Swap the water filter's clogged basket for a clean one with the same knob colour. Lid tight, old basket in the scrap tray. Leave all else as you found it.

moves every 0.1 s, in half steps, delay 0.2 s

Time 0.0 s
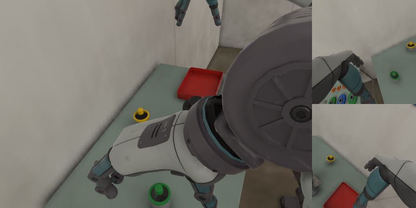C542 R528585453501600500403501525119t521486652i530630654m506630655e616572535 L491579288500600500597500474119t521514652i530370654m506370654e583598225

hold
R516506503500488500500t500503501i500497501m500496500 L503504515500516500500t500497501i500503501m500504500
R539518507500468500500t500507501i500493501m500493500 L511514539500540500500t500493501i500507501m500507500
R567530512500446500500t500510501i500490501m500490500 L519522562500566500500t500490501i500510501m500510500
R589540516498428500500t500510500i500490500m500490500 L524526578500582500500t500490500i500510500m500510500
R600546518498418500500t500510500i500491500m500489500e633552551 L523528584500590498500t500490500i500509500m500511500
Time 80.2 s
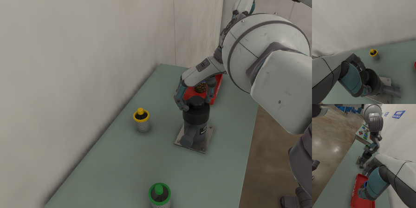C542 R572604460500600500443500418051t521523653i530593655m505593654e665591550 L519625389501600502593498537059t522482653i530402655m506403655e542548284

hold
L502500498496494499500
hold
hold
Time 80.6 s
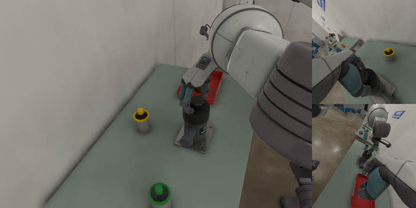C542 R571604460500600500443500418051t521523653i530593655m505593654e665591550 L519625389500600500576500565059t522482653i530402655m506402654e538548295

L500500502500502500500t499498500i500502500m500501500
L498500500500504500500t499495500i500506500m500505500
L500500500500506500500t500495500
L500500500500506500500t500495500i500506500m500505500
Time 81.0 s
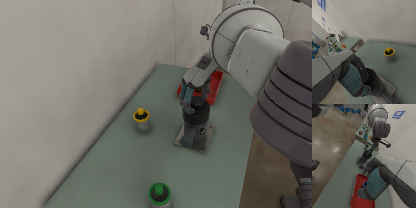C542 R571604460500600500443500418051t521523653i530593655m505593654e665591550 L519625389500600500577500564055t521480653i530404655m506404654e538548294

L500500500500506500500t500496500i500507500m500505500
L500502500500510500500t500501500i500502500m500505500
L502502500500528500500t500499500i500503499m500501500e509500475
L502502500500550498500t500489498i500509498m500502499
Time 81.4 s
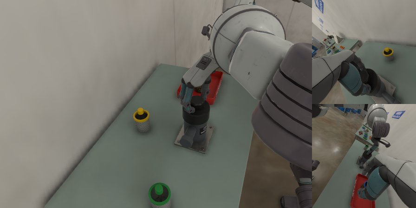C542 R572604460500600500443500418051t521523653i530593655m505593654e665591550 L519625388500600500580500560049t522478654i530409655m505409655e538548293

L502502500500576498500t501478496i500515497m501506499e525514421
L502502500502594498500t502471493i500520495m501509497
L504502501502604498500e542540384
L502502500502606498500t502472493i499520495m500509497e548544385
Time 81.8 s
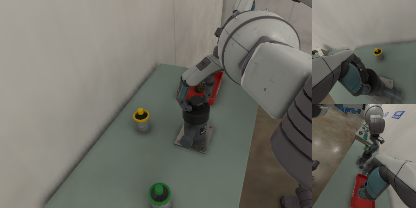C542 R572604460500600500443500418051t521523653i530593655m505593654e665591550 L519625389500600499599500515046t521476653i530410655m506410654e543550279

L502502500502600498500m500509498
L502502498503594496500e542544416
L500502498503586496500
L500502500503580496500
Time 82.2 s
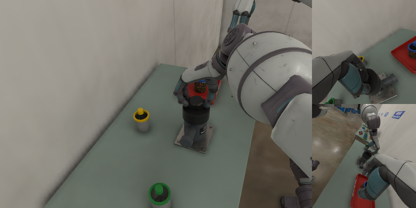C542 R572604460500600500443500418051t521523653i530593655m505593654e665591550 L520625389499600499584500446045t521476653i530410655m505410654e552559260

L500502500501574496500e514526470
L500502500500572498500
L500502500500572498500
L500502500501572496500
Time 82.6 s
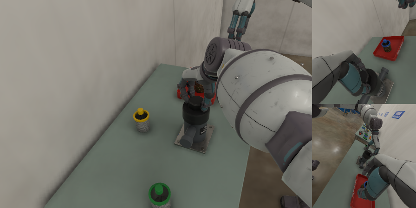C542 R572604460500600500443500418051t521523653i530593655m505593654e665591550 L520625388499600500544500410045t521476653i530410655m505411654e555565253

L500502500501572496500e478528520
L500502500498576498500
L500502502498580498500
L498502500498588498500e453528556
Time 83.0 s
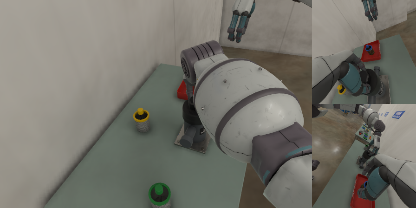C542 R572604460500600500443500418051t521523653i530593655m505593654e665591550 L520625388499600500493500400045t522476653i530410655m505411654e551571255

L498502500498596498500
L498502502498602498500e446516586
L498502502498604498500
L498502502498590500500e456506585
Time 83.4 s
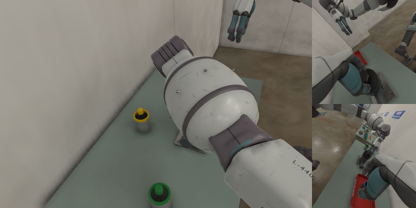C542 R572604460500600500443500418051t521523653i530593655m505593654e665591550 L520625388500600501433501426045t522476653i530410655m505411654e542577268

L499502504496570499500
L499502504496560499500
L498502502496558499500e477496559
L500502502498556500500
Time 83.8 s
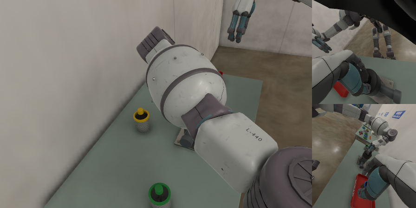C542 R572604460500600500443500418051t521523653i530593655m505593654e665591550 L519626387500600501404500472045t523476653i530410655m505411654e534579283

L500502502498556502500
L498502502498558502500t497472493m501507498e485496550
L498502502498558500500e486478554
L498502502496560499500e493452548
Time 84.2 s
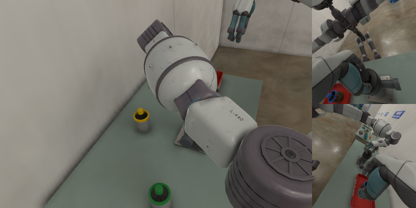C542 R572604460500600500443500418051t521523653i530593655m505593654e665591550 L519626388500600501401500511045t526476653i530410655m505412654e531579292

L498500502498558502500t493472493e496440544
Re504492501 L498500502498546502500e500446535
Re502500500 L500500498500490500500t488474493i501522495e499512494
Lt485474493m502507498
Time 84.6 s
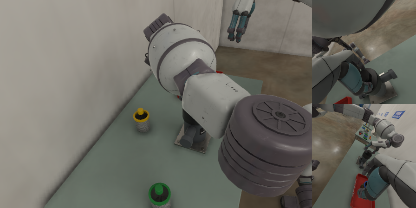C542 R572604460500600500443500418051t521523653i530593655m505593654e665590550 L519626388500600501411500545043t532474653i529409655m505412654e530569300

hold
hold
hold
Lt495482496i500514497m501506498e499492506
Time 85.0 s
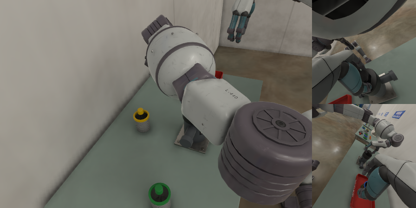C542 R571604460500600500443500418051t521523653i530593655m505593654e665591550 L519626388501600501406500534044t526475653i530410655m506410654e530573297

L502498502t497494499i500504499m500502499e501480506
Lt499500500i500499500m500499500e503476507
L500492502t499500500
L500476502t499501500m500499500e502476509
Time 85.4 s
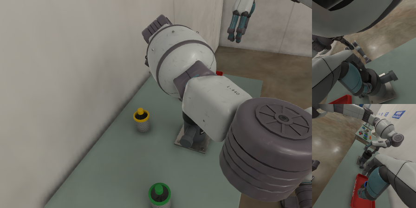C542 R571604460500600500443500418051t521523653i530593655m505593654e665591550 L519626388501600501406500534047t528476653i530408655m506409654e531570298

L500454500i500499500m500499500e505468505
L500432490t499503500i500497500m500497500e509464496
L499422473498500500500t498506500i500494500m500493500e513464484
L495428450t496509500i500492500m500491500e519468465
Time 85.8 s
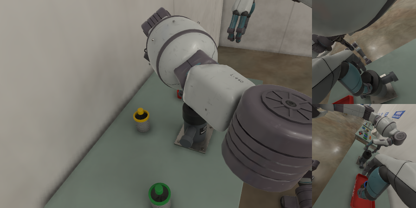C542 R571604460500600500443500418051t521523653i530593655m505593654e665590550 L519617387501600501407500536050t527478653i530406655m505407654e532564298

L490436431498500502500t496510500i499490500m500490500e525464450
L488446421t497510500i499490500m500489500e535450441
L492454421t498509500i500491500m500491500e540438446
L495466438e535444462
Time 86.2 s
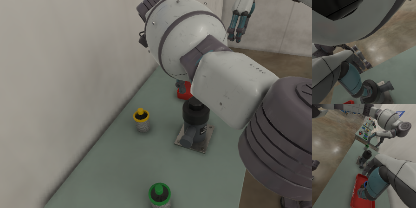C542 R571604460500600500443500418051t521523653i530593655m505593654e665591550 L517603374500600500407500536074t523489653i530395655m505395654e537556288

L495476458e527458474
L496490479e514476490
hold
hold
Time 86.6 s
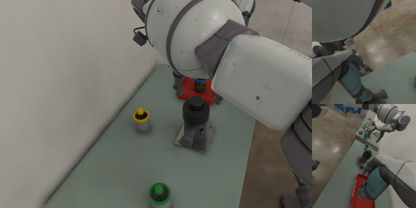C542 R572604460500600500443500418051t521523653i530593655m505593654e665591550 L517598365500600500407500536085t521495653i530389655m505390654e543547282

hold
hold
hold
hold
L500498500
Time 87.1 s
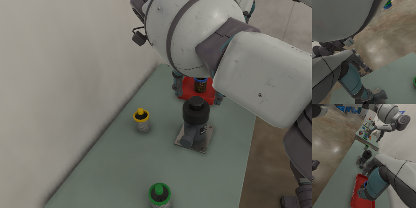C542 R572604460500600500443500418051t521523653i530593655m505593654e665591550 L516598365500600500407500536085t521495653i530389655m505390654e543546282

hold
hold
hold
hold
hold
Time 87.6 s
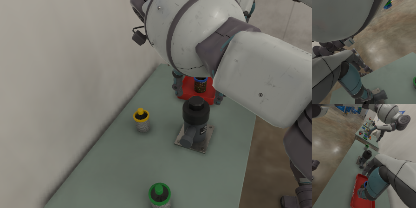C542 R572604460500600500443500418051t521523653i530593655m505593654e665591550 L516598365500600500407500536085t521495653i530389655m505390654e543546282

hold
hold
hold
hold
